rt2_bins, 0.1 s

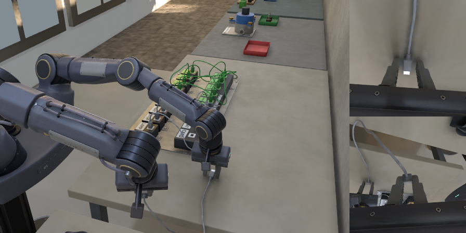R 574 -201 164, -19 46 -87, -93 -37 0, 15. L 677 91 20, 0 26 -97, -100 -1 0, 30. Base. Camera 854 -794 754, -28 82 -50, 95 32 0

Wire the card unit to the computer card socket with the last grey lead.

0 128 128 128 128 128 128 255 128 128 127 128 128 128 186 128 128 128
